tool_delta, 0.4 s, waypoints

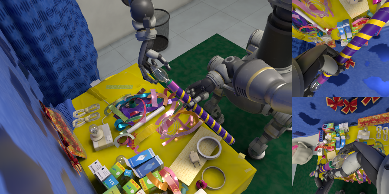R -13 537 529, 66 57 -49, -74 59 -31, 45, tips 13 10 105, 20 68 106, 5 68 106, -8 34 55, -18 33 50. L 65 608 451, -59 -30 -75, 60 -78 -16, 0, tips 12 -32 103, 19 -44 104, 5 -42 103, -8 -37 47, -18 -35 43. Camera 879, -9 77 63, 99 11 0

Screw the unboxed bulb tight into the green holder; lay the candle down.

R500499500500500427501t500500500i500500500m500500500r500500500l500500500 L500500500t501491497i499506497m500503498r500501500l500500500
